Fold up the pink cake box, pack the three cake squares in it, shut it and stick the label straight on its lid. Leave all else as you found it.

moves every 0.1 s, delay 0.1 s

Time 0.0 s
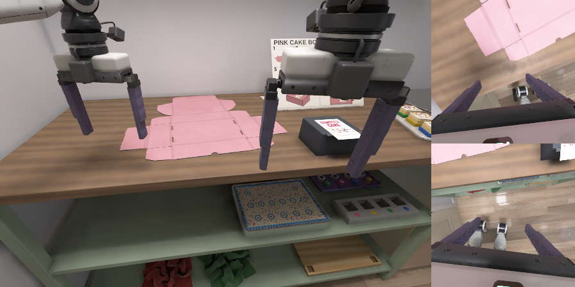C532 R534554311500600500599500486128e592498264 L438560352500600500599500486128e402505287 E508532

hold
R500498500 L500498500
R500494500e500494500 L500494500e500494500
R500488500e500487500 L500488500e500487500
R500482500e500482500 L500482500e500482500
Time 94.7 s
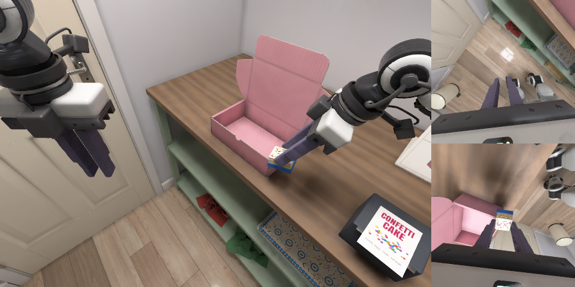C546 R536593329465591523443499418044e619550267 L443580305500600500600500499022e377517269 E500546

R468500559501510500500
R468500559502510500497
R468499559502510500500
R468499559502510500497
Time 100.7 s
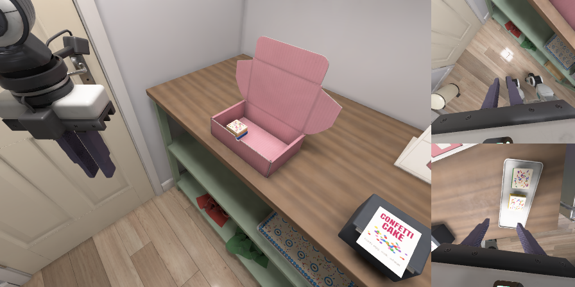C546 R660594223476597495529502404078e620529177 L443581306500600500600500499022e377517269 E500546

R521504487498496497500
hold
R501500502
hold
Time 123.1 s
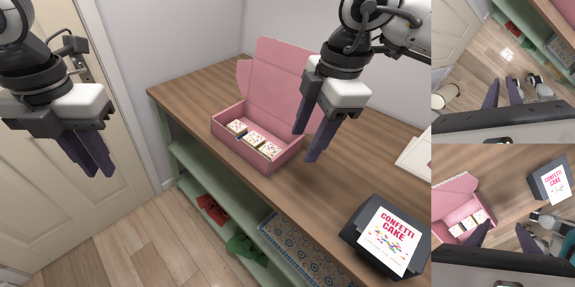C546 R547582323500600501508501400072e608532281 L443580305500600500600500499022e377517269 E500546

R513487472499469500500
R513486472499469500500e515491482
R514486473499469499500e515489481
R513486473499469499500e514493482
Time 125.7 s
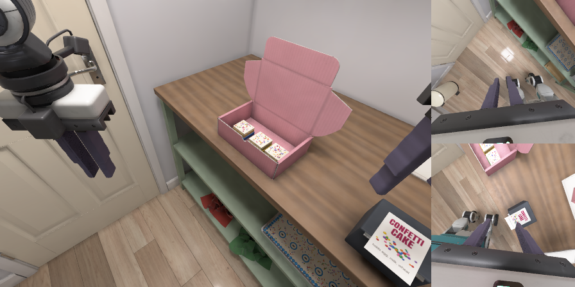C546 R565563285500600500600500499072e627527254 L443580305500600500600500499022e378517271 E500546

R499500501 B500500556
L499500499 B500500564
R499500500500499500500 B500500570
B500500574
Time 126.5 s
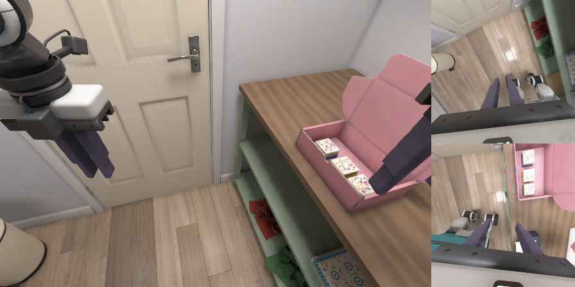C546 R564563285500600500600500500072e627527253 L443580305500600500600500499022e379517272 E500546

B500500562
B500500553
B500500543
R501500500 L501500500 B500500532
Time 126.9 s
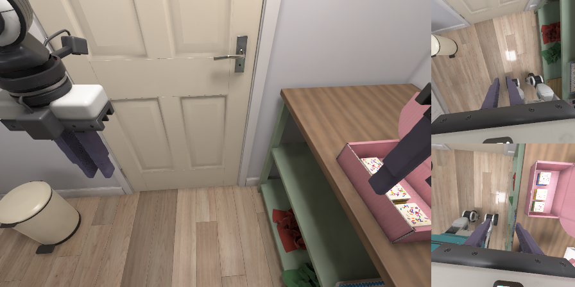C546 R564563285500600500600500500072e627527254 L443580305500600500600500499022e378517271 E500546

B500500520
L501500501
R501500499500501500500 L501500501 B506500501
B516500500
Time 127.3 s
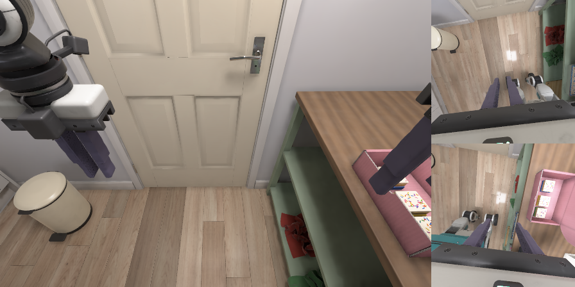C546 R565563285500600500600500500072e626527257 L443580306500600500600500499022e377517269 E500546

B527500500
B537500500
B546500501
B554500501
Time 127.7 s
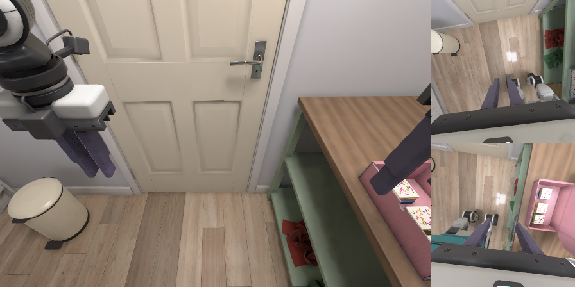C546 R565562285500600500600500499072e626527254 L443580306500600500600500499022e377517267 E500546

B559500501
B563500500
B565500500
B565500501
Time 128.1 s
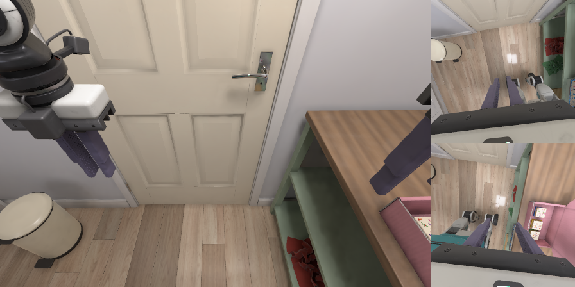C546 R565563285500600500600500499072e626527253 L443580306500600500600500499022e377517266 E500546

B563500501
B560500500
B554500500
B547500501
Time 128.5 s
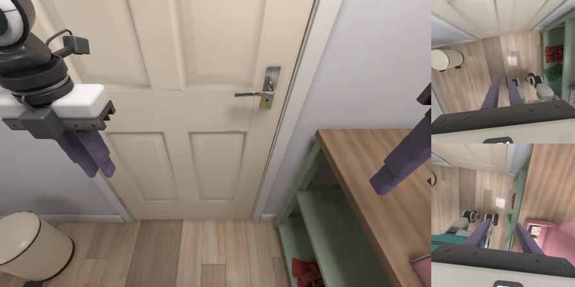C546 R565563285500600500600500499072e626527256 L443581305500600500600500499022e377517269 E500546

B538500501
B528500500
B517500500
B507500500
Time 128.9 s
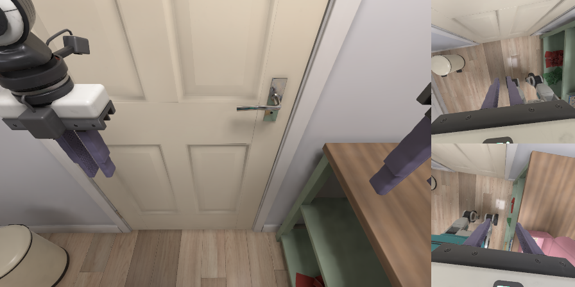C546 R565563285500600499600500499072e626527256 L443581305500600499600500499022e377517269 E500546

hold
hold
B501500498
B501500494
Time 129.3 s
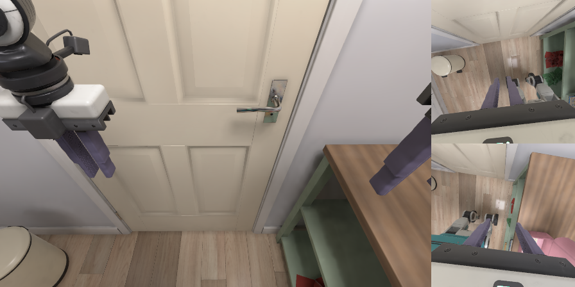C546 R565563285500600500600500499072e626527257 L443580306500600500600500499022e377517270 E500546

B501500487
B500500479
B500500471
B500500464
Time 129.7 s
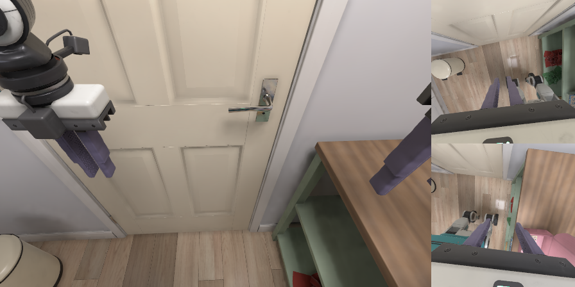C546 R565563285500600500600500499072e626527258 L443581306500600500600500499022e377517268 E500546

R501500500 L501500500 B501500458
B500500452
B500500446
R500500499 L500500500 B500500440
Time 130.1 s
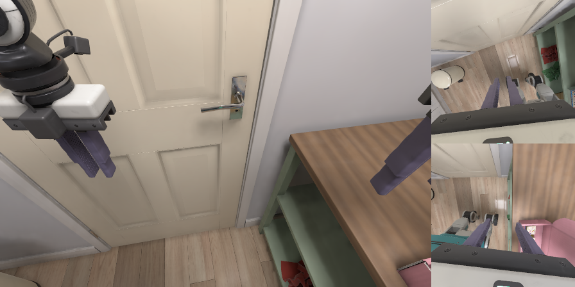C546 R565563285500600500600500499072e625527259 L443581305500600500600500499022e376517267 E500546

B500500436
B500500431
L501500500 B500500427
B500500424
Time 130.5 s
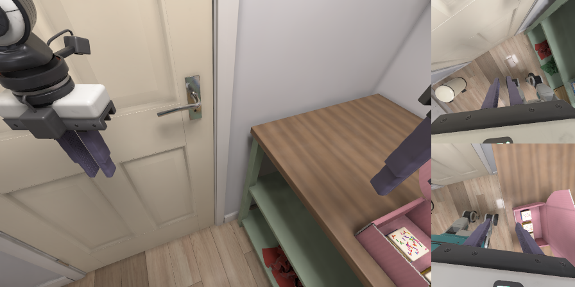C546 R565563285500600500600500499072e625527260 L443581306500600499600500499022e376517266 E500546

B500500422
B500500420
B500500418
R501500499 B500500417
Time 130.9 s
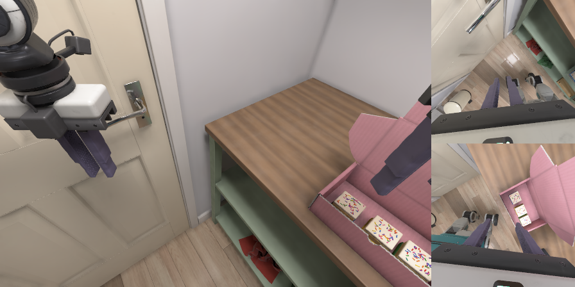C546 R565563285500600500600500499072e625527260 L443581306500600499600500499022e376517266 E500546

B500500417
B500500418
B500500419
B500500421
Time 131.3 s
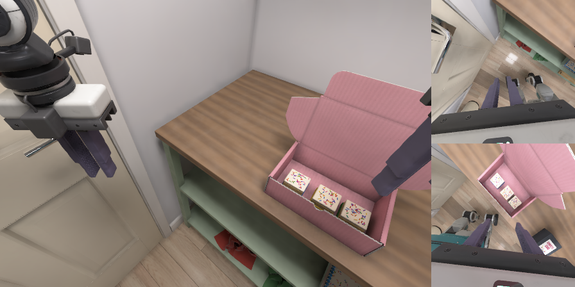C546 R565563285500600500600500499072e625527260 L443581306500600499600500499022e376517266 E500546

B500500423
B500500426
B500500430
B500500435
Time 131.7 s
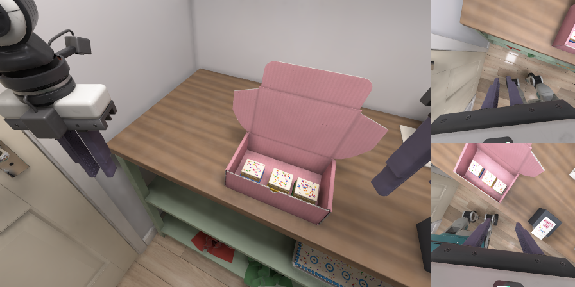C546 R565563285500600500600500499072e625527259 L443581306500600499600500499022e376517267 E500546

R499500500 B500500439
B500500444
B500500450
R500500501 L499500500 B500500457
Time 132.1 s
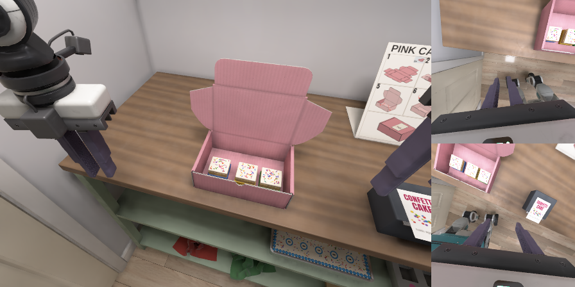C546 R565563285500600500600500499072e625527258 L443581306500600499600500499022e377517268 E500546

B500500463
B500500470
B500500477
B500500484
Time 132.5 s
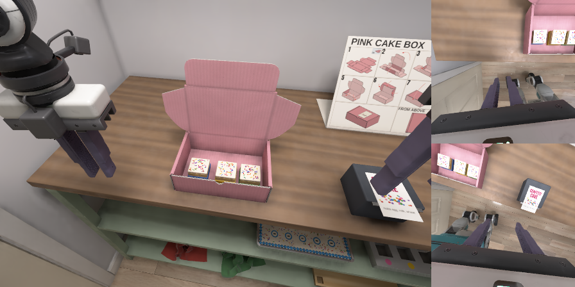C546 R565563285500600500600500499072e626527257 L443581306500600500600500499022e377517269 E500546

R499500500 L499500499 B500500491
hold
hold
hold
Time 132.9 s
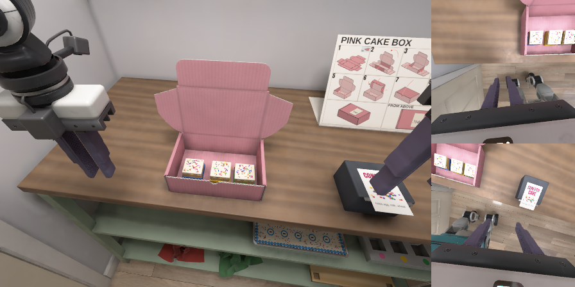C546 R565563285500600500600500499072e626527256 L443581305500600500600500499022e377517269 E500546

hold
R489500523501495500514e490489514 L510490523501510500540
R478499545502490500500e480477526 L519479545502520500540
R474499555502488499500e474475531 L523476555502523501540
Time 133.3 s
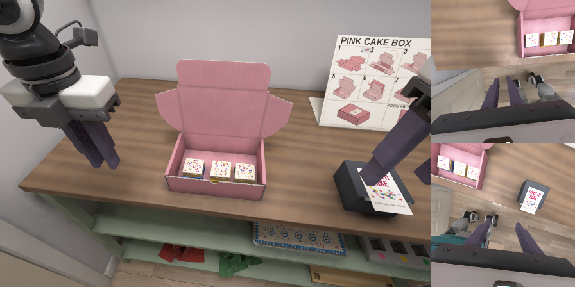C546 R561562292500600501600500504072e625526259 L446577312500600501599500488022e380517272 E500546

R474499555502487499500e472478530 L523477554503523501540
R474499554503487500500e470483529 L523476553504523500540
R474499554504488500500e468491530 L523478553504523500533
R474500554504489500500e466494529 L523486551503519501500
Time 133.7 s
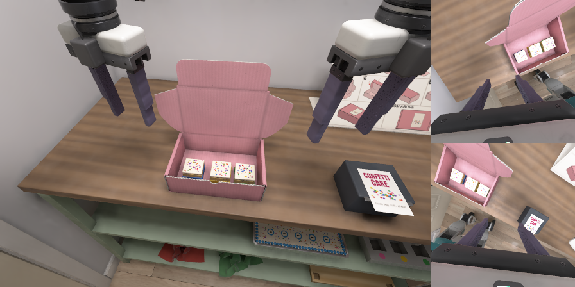C546 R552562312501600502598499520086e612516272 L455568332500600503591501459072e396512285 E500546

R475501553503489500500 L523494548503513501500
R478504550503491500500 L521502544503508500500
R481507546503494500500 L518508537
R485510542502496500500 L511507522
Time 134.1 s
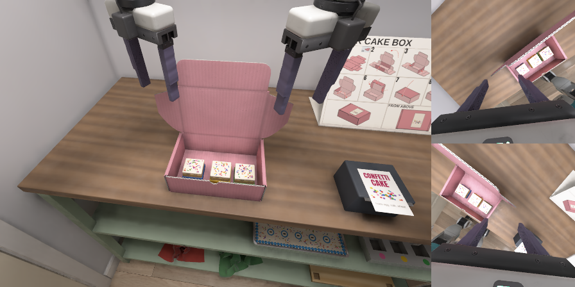C546 R541563337501600505593497536086e597515285 L466565355501600506580503440086e416512294 E500546

R489512536 L504503508
R494508522
hold
R500500501
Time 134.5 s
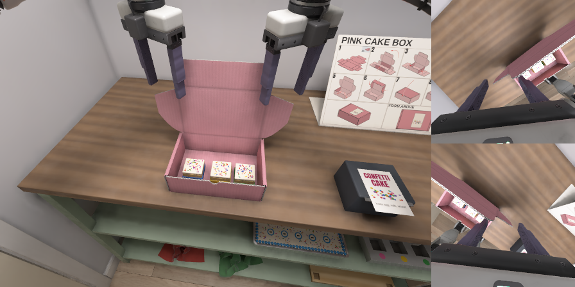C546 R537567349501600506592497539086e586517291 L468567358501600507580503440086e422514296 E500546

hold
R499502500 L499502500
R499511501 L500512501
R500521501500500500470 L501522501500500500470
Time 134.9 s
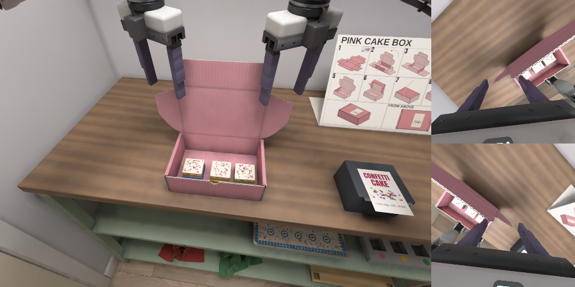C546 R537568350501600507592497538086e586517291 L468567359501600507580504440086e421514296 E500546

R501527501500501500500 L501527502e496509502
R501525501500502500460 L500525501500500500460
R500515498500506500460 L500515498500494499460
R498505495500511501460 L500505494500488499469
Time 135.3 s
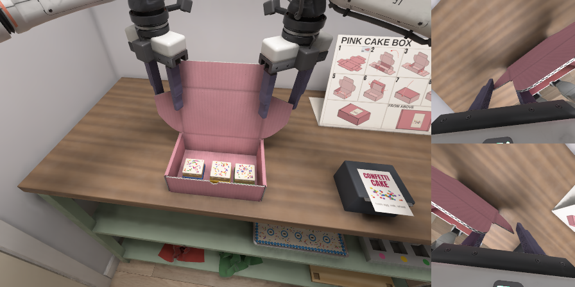C546 R537578350501600507593497536065e588522292 L468578359501600507581503441044e420518297 E500546

R497501493500514501469 L500500493500486499500
R496500493500514501470 L502500493500487499491
R495500494500513501500 L504499494500488499500
R496499495500512501475 L503499494500488500492
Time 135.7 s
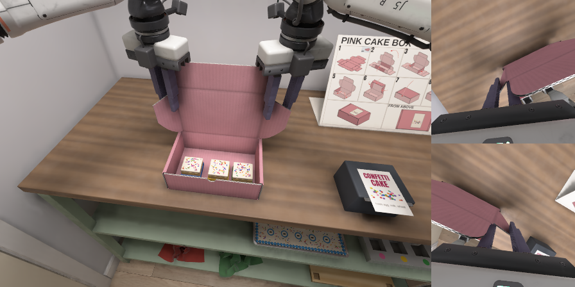C546 R535579347501600507598498517026e589522291 L469579356502600507591502458018e417518296 E500546

R496500496500511500500 L503500494500488500500
R495500496500511500493 L503500495500488500494
R494500497500511501493 L505500496500490500494
R495499498500511500495 L504500497499490500500
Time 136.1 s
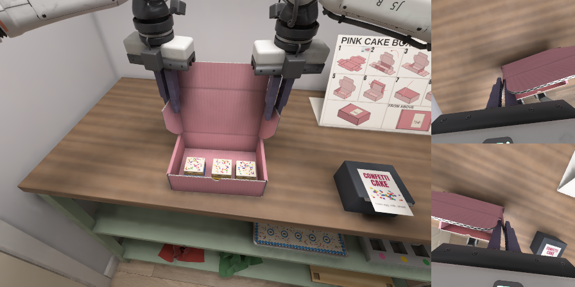C546 R532579345501600507600499501009e588522292 L471579353501600507596501473007e417518296 E500546

R494499499500510500500 L506500498499490499500e505496500
R495500500501509500500 L505500497500491499500
R496502494504506500500 L503502493504494499500
R497504488508503500500e514495493 L500504488508498499500
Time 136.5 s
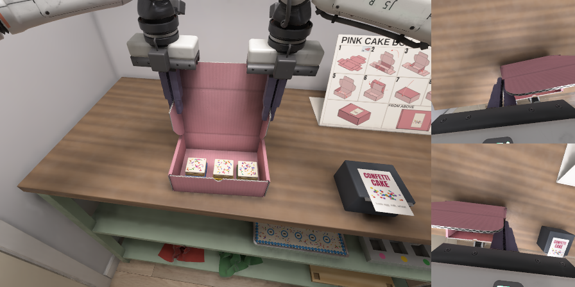C546 R530579345501600508599499488003e586521292 L474579352501600508599500486004e418516296 E500546

R497506485512501499500 L499506485512500499500
R498507486515500498500 L498508485515500498500
R498508486517500498500 L498509486516500497500
R498509487517500497500 L498510487516500497500
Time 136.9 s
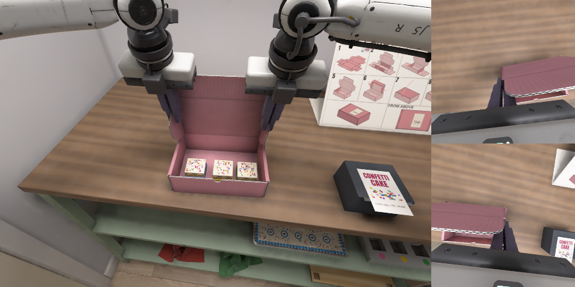C546 R529581339503597525599500487003e594520288 L473581347503597525599501487004e406515292 E500546

R498510488516500497500 L499512487516500498500
R499511488516500497500 L499513487516500498500
R499512489516500498500 L499514488516500498500e487504493
R498513490516500498500 L499514489516500498500
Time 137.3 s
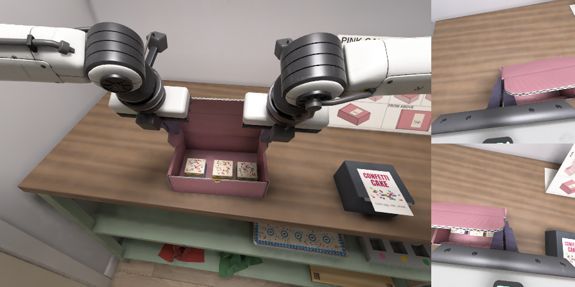C546 R528586333507584553599500487003e597520286 L472586341506585553599501487004e397516287 E500546

R499514491516500497500 L498514491516500498500
R499514492516501497500 L498515492517500497495
R499514493516501497500 L498516493517500497500
R499515494517501498500 L499516493517500498500
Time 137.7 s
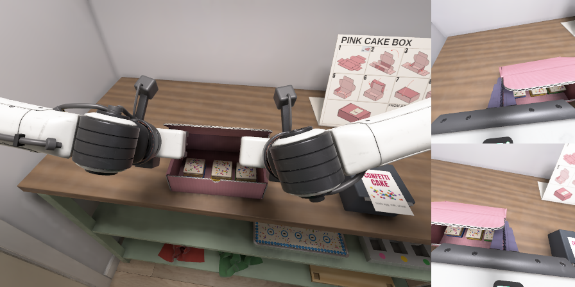C546 R528590330509570571599500487003e594524289 L472590337509570571599501487004e394521287 E500546

R500516495517501498500e469513515 L500516494517500498500e507528510
R500514496515500498522e465508514 L500515495515500497522e508525507
R500508498509500498500e477505508 L500509497508501498500e504517503
Re491502503 Le500506500
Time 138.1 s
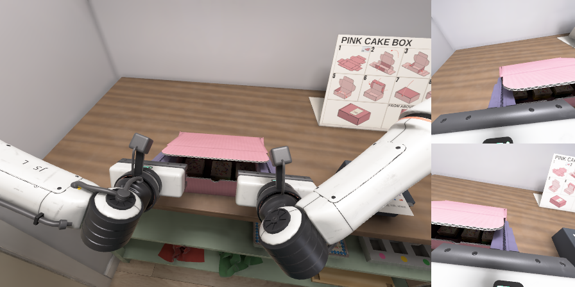C546 R527598326511548587599500488003e581530296 L472597334511547588599500488002e397534290 E500546

R500500501500501500500 L501501499499501500500
hold
hold
hold
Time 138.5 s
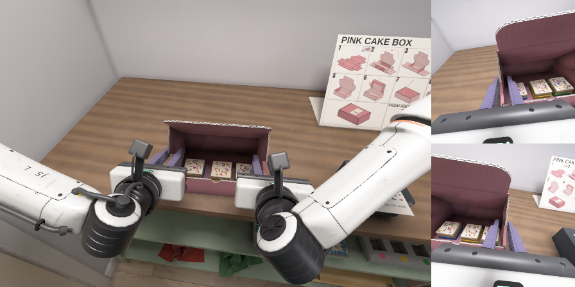C546 R527597327511547588599500487025e579530296 L472598334511547588599500487025e397535291 E500546

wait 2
B499500500
B490500500
B475500500
B462500500
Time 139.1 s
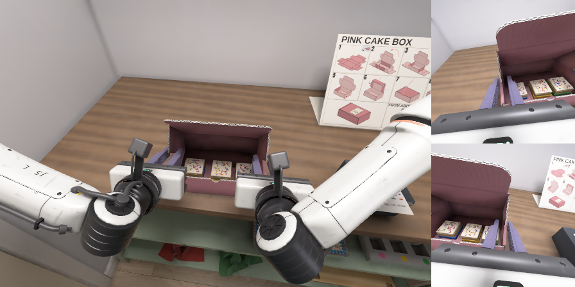C546 R527598326512547587599500487025e579530296 L472598334512547587599500487025e397535290 E500546

B457500500
B462500500
B477500500
hold
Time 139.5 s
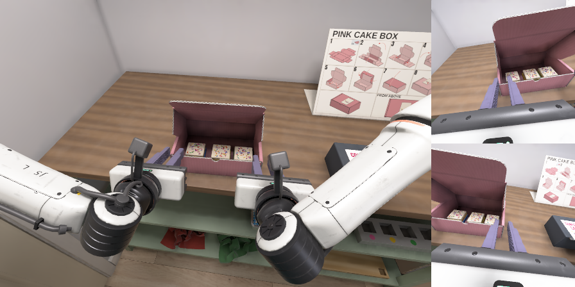C546 R527597327512547588599500487025e579531295 L472597334512547588599500487025e397535289 E500546

hold
L500502502
hold
hold
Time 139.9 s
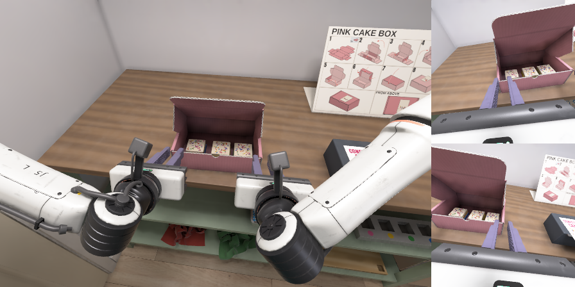C546 R527598327512547588599500487025e579530296 L472598334512547587599500487025e397535290 E500546

hold
hold
R510500510489497506475 L500482499495507508505
R520499520478494512500 L500465497491514517500
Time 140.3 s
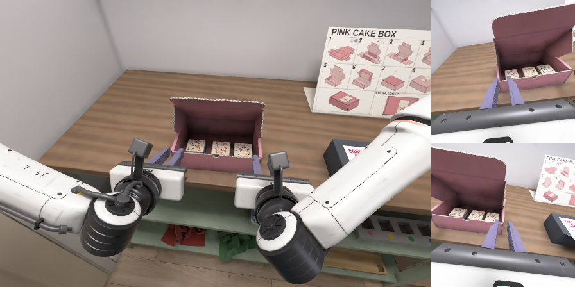C546 R527598327512547588599500487025e579530296 L472598334512547588599500487025e397535290 E500546

R524496522474492515500 L502458495489517520500e487440476
R522496522474492516500 L502459495489517520500e492442473
R516494522474492516500e546501456 L505462498491517520500e501451478
R509495521475492516500e527515476 L511470499494518520500e511462487
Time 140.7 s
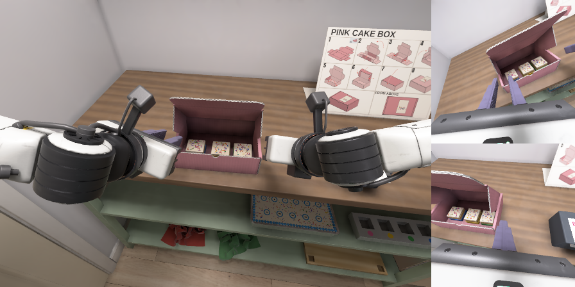C546 R537597336492575566598516493000e610519276 L472581333515563576590523463030e391512281 E500546

R503498520475492516500e509521496 L517477500497518521500
R493502519474492516500e491520515 L521481502499519522500
R484507516474492516500e479521527 L524483503501520522500
R481515513478493514500e474521529 L526483503501521523500
